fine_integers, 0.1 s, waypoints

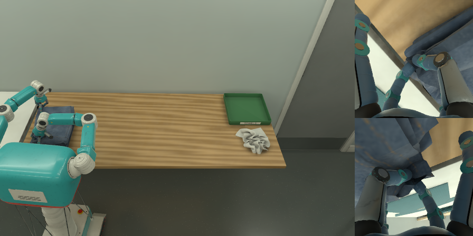R 342 168 95, -6 46 -88, -42 79 44, 5, tips 0 -13 121, 76 0 121, 0 6 119, -75 0 122. L 660 255 100, 12 16 -98, 27 -96 -13, 0, tips 0 6 120, 75 0 122, 0 -5 118, -76 0 122. Base. Camera -882 -815 1643, 70 2 -71, 7 -100 4
34184,16795,9504,-6757,29291,7397,531,0,-1293,12071,7577,0,12140,0,578,11866,-7542,0,12204,65956,25532,9998,-29615,-3908,-2080,0,0,632,11963,7490,0,12225,0,-524,11751,-7553,0,12179,0,0,0

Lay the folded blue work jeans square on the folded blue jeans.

34178,16849,9030,-6695,29239,7280,0,0,1228,10137,7544,0,12154,0,-2479,8863,-7513,0,12218,65947,25601,9430,-29752,-3841,-2204,0,0,-1646,9996,7482,0,12232,0,2346,8963,-7568,0,12189,0,-4,9
